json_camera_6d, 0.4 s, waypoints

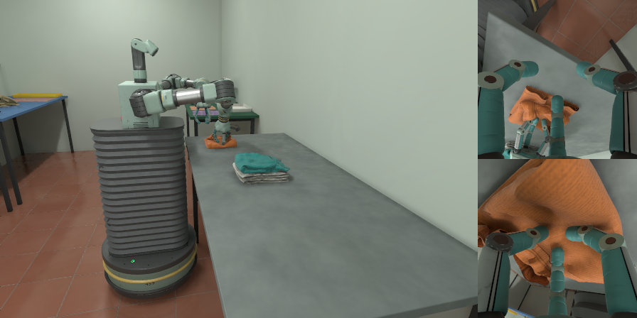R -102 -103 1681, -11 76 64, -72 38 -58, 25, tips 0 -21 146, 17 10 146, -18 11 147. L -229 -248 1884, 2 99 16, 27 -16 95, 53, tips 0 35 147, 30 -17 147, -30 -17 147. Base. Camera 473, 2 -95 -32
{"right": {"position": [-0.102, -0.103, 1.681], "rotation": [0.685, 0.527, -0.503, -0.720, 0.382, -0.580], "gripper": 0.025, "thumb": [0.000, -0.021, 0.146], "index": [0.017, 0.010, 0.146], "middle": [-0.018, 0.011, 0.147]}, "left": {"position": [-0.229, -0.248, 1.884], "rotation": [-0.963, -0.022, 0.268, 0.268, -0.162, 0.950], "gripper": 0.053, "thumb": [0.000, 0.035, 0.147], "index": [0.030, -0.017, 0.147], "middle": [-0.030, -0.017, 0.147]}, "base": [0.000, 0.000, 0.000]}

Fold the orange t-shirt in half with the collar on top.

{"right": {"position": [-0.104, -0.107, 1.685], "rotation": [0.684, 0.527, -0.504, -0.720, 0.381, -0.580], "gripper": 0.044, "thumb": [0.000, -0.029, 0.146], "index": [0.031, 0.019, 0.147], "middle": [-0.025, 0.015, 0.147]}, "left": {"position": [-0.229, -0.248, 1.884], "rotation": [-0.963, -0.022, 0.268, 0.268, -0.161, 0.950], "gripper": 0.053, "thumb": [0.000, 0.034, 0.147], "index": [0.030, -0.017, 0.147], "middle": [-0.030, -0.018, 0.147]}, "base": [0.000, 0.000, 0.000]}
